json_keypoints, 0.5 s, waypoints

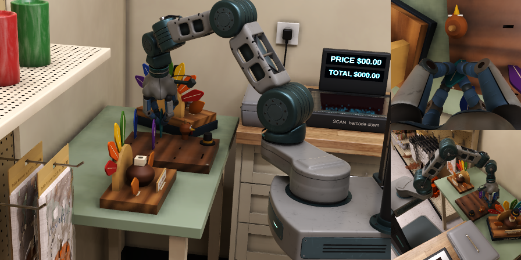R 431 -508 90, -6 -27 -96, 84 50 -19, 8, tips 0 -14 158, 15 0 158, 0 13 159, -14 0 159. Camera 461 1396 721, -7 -94 -33, -100 6 4
{"arm": {"points": [437.8, -476.1, 205.3, 418.6, -515.6, 92.7, 442.6, -501.3, 87.2], "thumb": [0.0, -14.0, 158.0], "index": [14.6, 0.0, 158.2], "middle": [0.0, 13.4, 158.7], "ring": [-13.9, 0.0, 158.8]}}

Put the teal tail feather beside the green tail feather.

{"arm": {"points": [438.8, -475.7, 224.7, 423.1, -512.6, 111.1, 440.0, -502.6, 107.3], "thumb": [0.0, 0.0, 148.6], "index": [-7.1, 0.0, 144.6], "middle": [0.0, -9.4, 143.3], "ring": [9.6, 0.0, 143.3]}}
